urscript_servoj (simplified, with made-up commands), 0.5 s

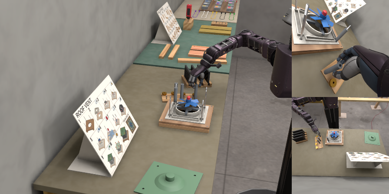R joints 83 80 -94 120 68 -46 25, 451 -270 99, 1 1 -100, 93 38 1, 29, tips 13 18 104, 20 60 105, 5 60 106, -8 34 56, -18 33 50. Torso joints 672. Base. Camera 798 1691 951, -3 -90 -43, -100 2 2
servoj([1.4462, 1.3998, -1.6416, 2.0904, 1.1928, -0.8010, 0.4355])
rq_move(164)
set_thumb([0.013, 0.018, 0.104])
set_index([0.020, 0.060, 0.105])
set_middle([0.005, 0.060, 0.106])
set_ring([-0.008, 0.034, 0.056])
set_little([-0.018, 0.033, 0.050])
set_torso([0.672])
set_base([0.000, 0.000, 0.0000])

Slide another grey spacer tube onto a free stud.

servoj([1.4440, 1.3977, -1.6425, 2.0886, 1.1901, -0.8000, 0.4378])
rq_move(224)
set_thumb([0.014, 0.031, 0.104])
set_index([0.018, 0.054, 0.106])
set_middle([0.003, 0.051, 0.106])
